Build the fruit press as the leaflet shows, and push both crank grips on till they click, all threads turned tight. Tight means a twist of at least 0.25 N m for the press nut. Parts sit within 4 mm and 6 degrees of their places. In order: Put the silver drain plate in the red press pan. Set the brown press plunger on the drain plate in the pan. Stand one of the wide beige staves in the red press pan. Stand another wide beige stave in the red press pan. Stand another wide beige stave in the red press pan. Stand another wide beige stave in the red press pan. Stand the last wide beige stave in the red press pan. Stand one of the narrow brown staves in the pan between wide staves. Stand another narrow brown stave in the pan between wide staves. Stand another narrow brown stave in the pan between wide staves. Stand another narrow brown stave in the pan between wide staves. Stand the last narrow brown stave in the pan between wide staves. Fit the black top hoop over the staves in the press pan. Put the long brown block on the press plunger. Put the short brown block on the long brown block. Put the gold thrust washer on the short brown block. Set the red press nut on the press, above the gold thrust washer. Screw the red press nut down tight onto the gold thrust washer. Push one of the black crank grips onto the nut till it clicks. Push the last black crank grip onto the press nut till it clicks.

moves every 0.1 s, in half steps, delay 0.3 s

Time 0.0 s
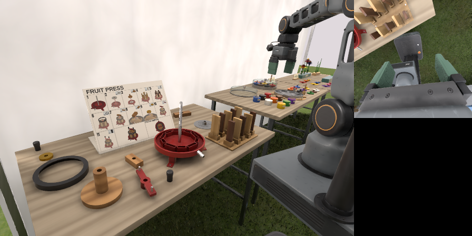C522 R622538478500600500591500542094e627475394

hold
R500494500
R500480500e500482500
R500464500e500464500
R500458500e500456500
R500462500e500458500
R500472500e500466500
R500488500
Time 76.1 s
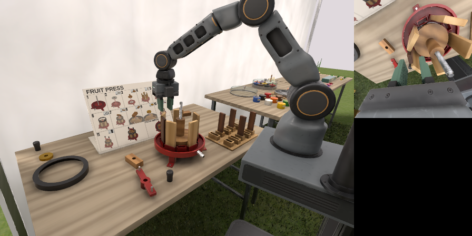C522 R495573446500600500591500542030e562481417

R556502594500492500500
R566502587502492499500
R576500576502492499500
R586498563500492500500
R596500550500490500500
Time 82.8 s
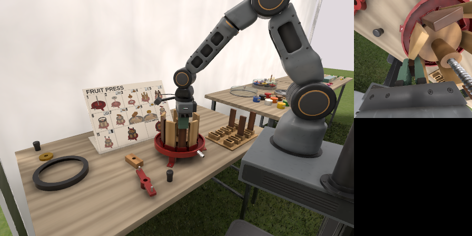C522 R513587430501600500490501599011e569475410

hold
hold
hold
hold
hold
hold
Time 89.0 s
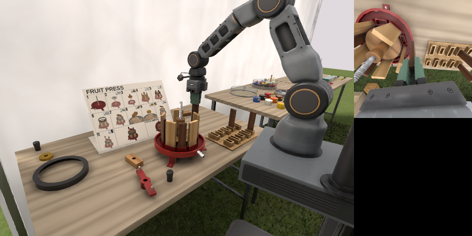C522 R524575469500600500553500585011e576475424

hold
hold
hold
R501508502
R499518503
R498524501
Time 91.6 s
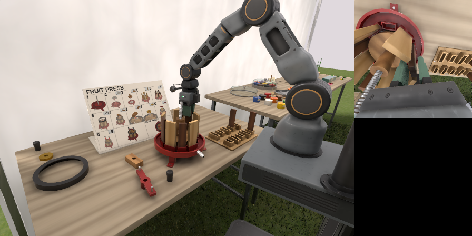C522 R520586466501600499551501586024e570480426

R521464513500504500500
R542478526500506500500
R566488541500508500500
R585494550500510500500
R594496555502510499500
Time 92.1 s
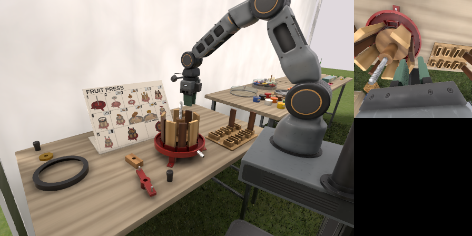C522 R523574468501600499553500585030e577475423

R594498557502512499500
R594500557500512500500
R595502559500510500500
R595502559502510499500
R594502557501512497500
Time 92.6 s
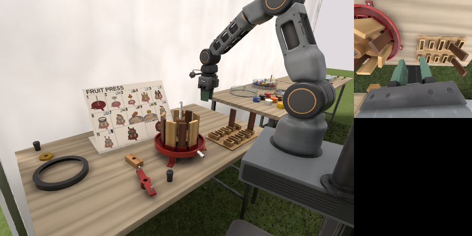C522 R547572482500600499561500579030e588472426

R594504557499512498500
R592510556500512500500
R581522550502510499500
R564536542502508499500
R537556525501508497500
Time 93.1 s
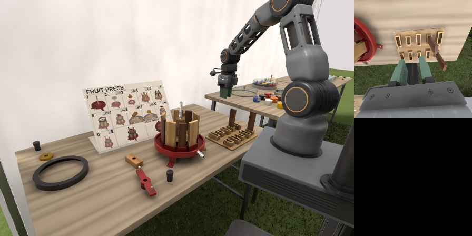C522 R573573498500600499569501572030e596474433

R513568510502508499500
R501568502500504500500
R500562500500500500476
R500554500
R499542498
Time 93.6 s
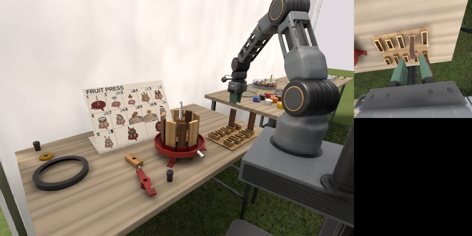C522 R585585505500600500575500567030e598479442

R499524498
hold
hold
hold
hold
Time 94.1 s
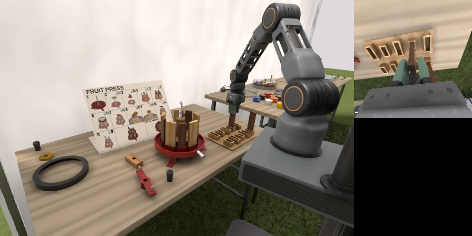C522 R585597505500600499575500567019e597484449

hold
R500476500
R500450500500502500500
R500428500500504500500
R499420498500508500500
R501432487500512500500
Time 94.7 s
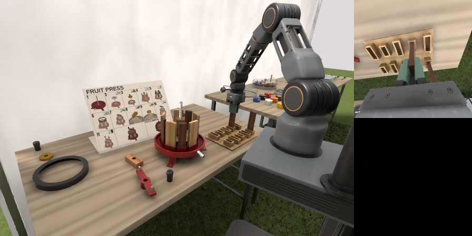C522 R585594505500600500575500566011e597482446

R499450468500516500500
R497466438500520500500
R498478409500524500500
R499488396498526501500
R495496393497526499500
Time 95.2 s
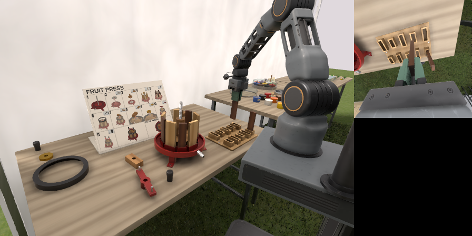C522 R585577501500600500581500559011e599475436

R491500395497526499500
R483500394500528500500
R467500399500528500500
R450500409498526501500
R430500424498526501500
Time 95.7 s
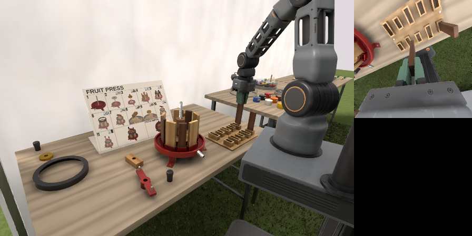C522 R583574474501600500592500538011e602466415

R415500439498526501500
R403500457498526501500
R396500471499528503500
R392502481499528503500
R391504486500526500500
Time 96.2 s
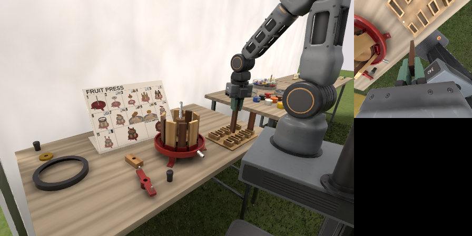C522 R565574450501600500599499511011e602464403

R395510489500524500500
R406516490499522503500
R434520494499518503500
R461522495501512502500
R482514499500506500500
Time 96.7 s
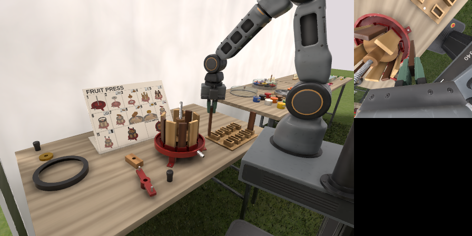C522 R540575445502600500599498488011e590467409

R492504501500502500500
hold
R500500500
R500502500
R498508501
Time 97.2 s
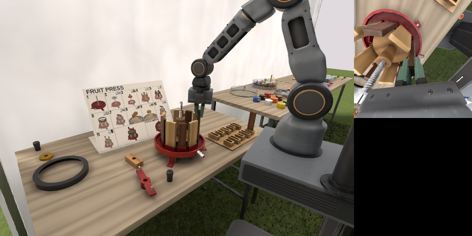C522 R530579444501600500598499478011e582470413

R496516502
R498522501501500502500
R500524500
R500526500
R500526500
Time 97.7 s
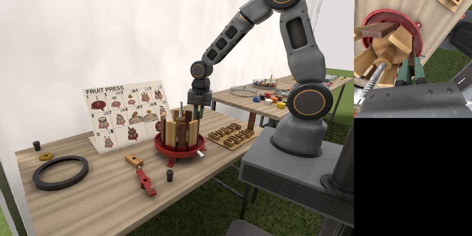C522 R529582445501600500598499478011e580471413

R500516500
hold
hold
R500500500500500500513
hold
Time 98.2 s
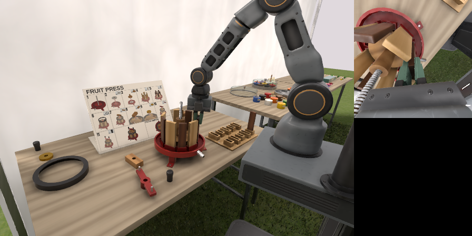C522 R530587444500600500598500478011e577472416

hold
hold
hold
hold
hold
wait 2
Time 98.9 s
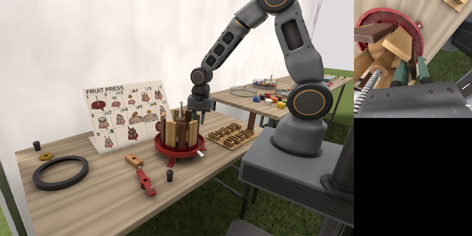C522 R530587444500600500598500478024e577472415

hold
hold
hold
R500476500
R500452500
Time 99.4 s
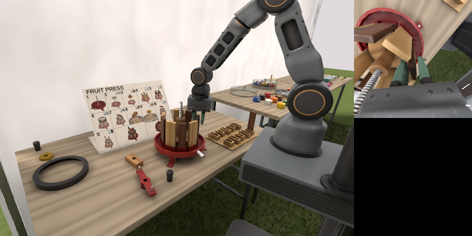C522 R530587444500600500598500478024e577472415

R500444500500498500500
R503450503500496500506
R516466511500492500500
R533480521499488498500
R558490538499482498500
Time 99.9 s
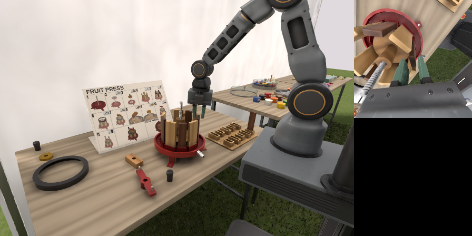C522 R530579444500600500598500479024e582470412

R577492552500476500500
R588494558500472500500
R592498561500472500500
R592500561500472500500
R592500561502472499500
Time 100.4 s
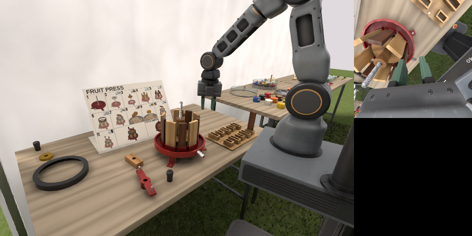C522 R541573452500600500600500493030e591467411

R592500561501472497500
R590500561501472497500
R590500561502472499500
R592502561502472499500
R592504562501470497500
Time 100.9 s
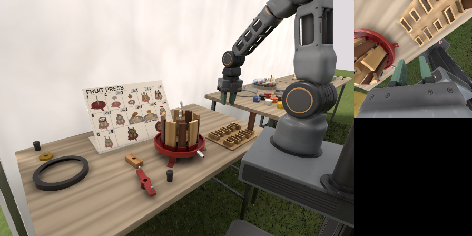C522 R567572468499600499598501520030e598466413

R592508562499470498500
R592512561499472498500
R586516559501474497500
R572524550502476499500
R555534537502480499500
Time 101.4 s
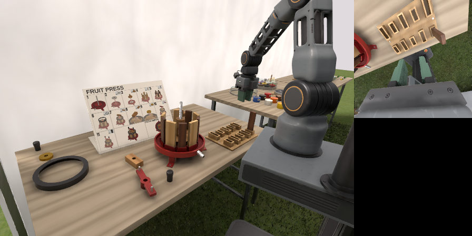C522 R592573485499600499589501546030e603468422

R531548521502482499500
R510558509499484498500
R501564502
R498562501502498499476
R499552498
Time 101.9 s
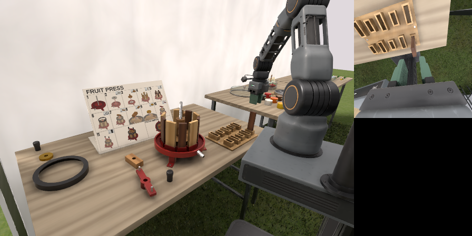C522 R609583496499600499576501564030e608475437

R499540498
R500522500500500500500
hold
R500500500
hold
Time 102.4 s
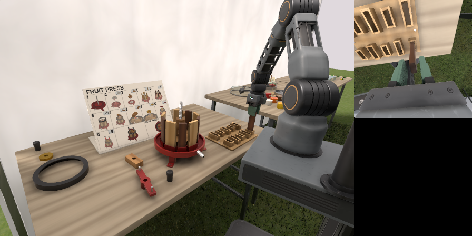C522 R609596496500600499575500566025e608479444

hold
hold
R500474500
R498446501
R495420504500504500500
R491404510500510500500
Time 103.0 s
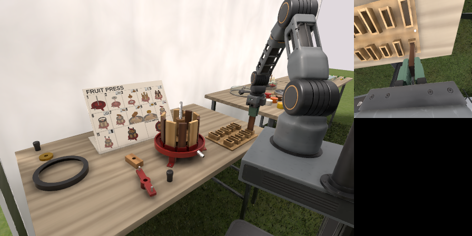C522 R609595496500600499575500566011e608479443

R486394513500520500500
R480394515500530500500
R473396514498534501500
R464400507498534501500
R446414491500534500500
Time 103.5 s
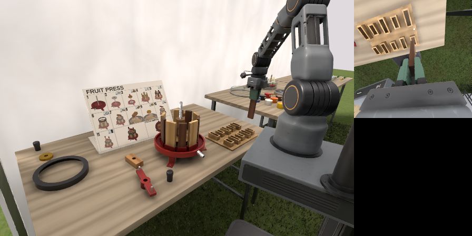C522 R606569499500600500584500555011e607471429

R427428477500534500500
R413448466500534500500
R406464460501534502500
R404472454501534502500
R404474454498534501500
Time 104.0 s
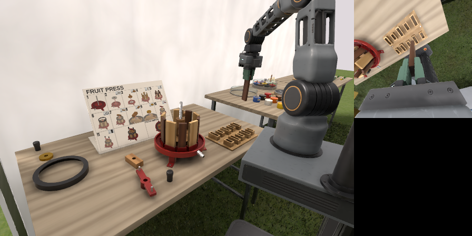C522 R589547496501600500597500525011e603467417

R402476455498534501500
R403478457501532502500
R400480456501534502500
R400482456499534503500
R399486459498534501500
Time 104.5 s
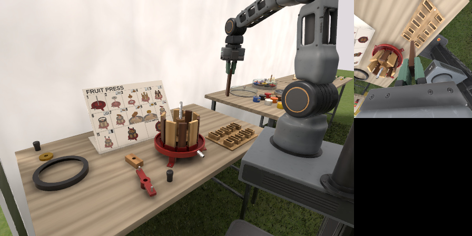C522 R565540485501600500600499496011e601466412

R397490459500534500500
R396496460500534500500
R396500462499534503500
R395508465499534503500
R394516467500534500500
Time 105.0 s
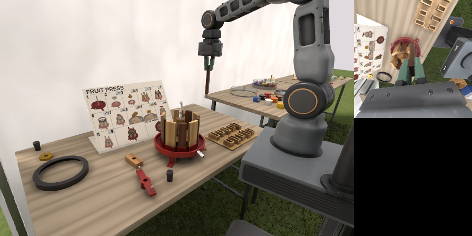C522 R535536472501600500592499461011e592467412

R397530473500534500500
R402544479499532503500
R417566486499530503500
R436586493501526502500
R461602500
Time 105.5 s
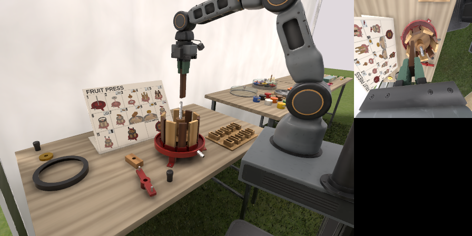C522 R509540464501600500577499436011e580472416

R483608505500504500500
R496608506
R500600504
R502574504
R501548502
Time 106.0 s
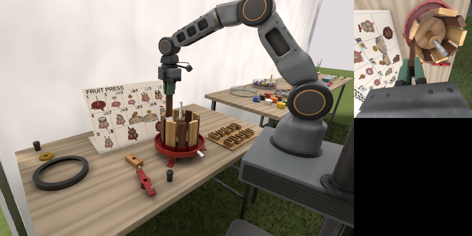C522 R497568463501600499566499425011e563483423

R501524502
hold
hold
R500498500
R500500500
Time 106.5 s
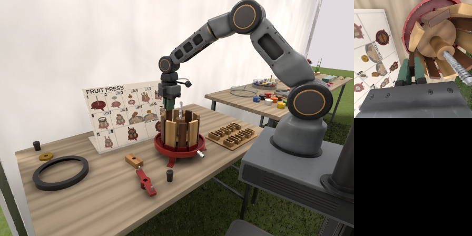C522 R498580463501600500566499425011e560487425

R500508500
R500516500
R500520500
R500522500
R500524500501500502500
R500524500
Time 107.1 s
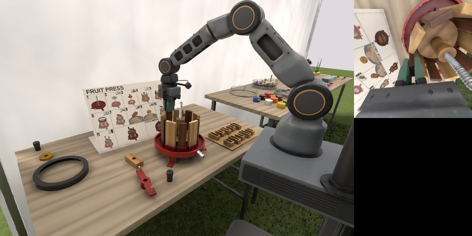C522 R498582463501600500566499425011e559487426

R500514500
R500504500
hold
hold
R500500500500500500513
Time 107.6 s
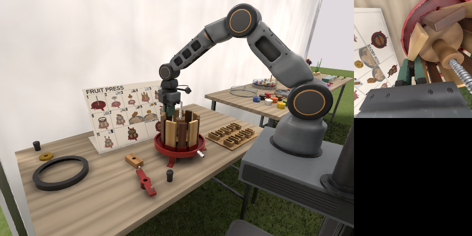C522 R498587463500600500566500425011e558489427

hold
hold
hold
hold
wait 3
R500480500
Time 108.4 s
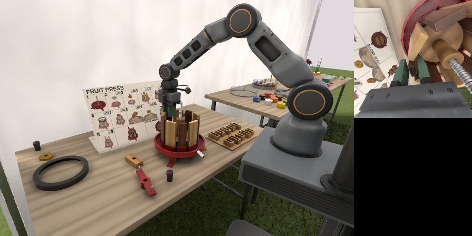C522 R498587463500600500566500425024e558489427

R500458500
R500440500
R500432500
R500444500
R500462500
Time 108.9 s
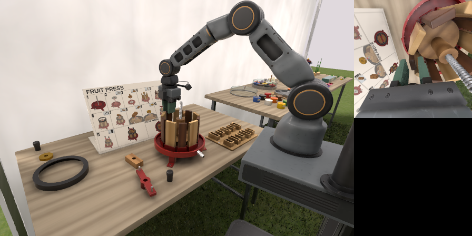C522 R498581463500600500566500425024e559487426

R500480500
hold
hold
hold
hold
